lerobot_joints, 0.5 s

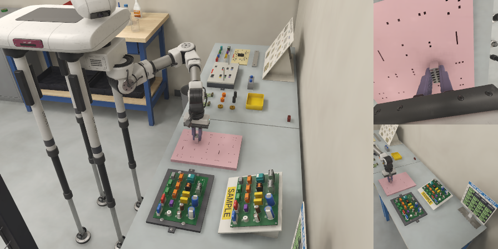R joints -52 98 93 128 86 83 14, 610 -80 26, 0 0 -100, -100 0 0, 16. Torso joints 629. Base. Camera 885 -1240 952, -22 78 -58, 97 24 -4
{"j1.pos": -51.7, "j2.pos": 97.5, "j3.pos": 93.0, "j4.pos": 128.0, "j5.pos": 85.8, "j6.pos": 83.1, "j7.pos": 13.9, "grip.pos": 14, "t1.pos": 629.1, "forward.pos": 0.0, "left.pos": 0.0, "turn_left.pos": 0.0}

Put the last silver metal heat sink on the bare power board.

{"j1.pos": -42.4, "j2.pos": 102.1, "j3.pos": 86.3, "j4.pos": 121.1, "j5.pos": 77.6, "j6.pos": 87.0, "j7.pos": 11.1, "grip.pos": 8, "t1.pos": 629.1, "forward.pos": 0.0, "left.pos": 0.0, "turn_left.pos": 0.0}
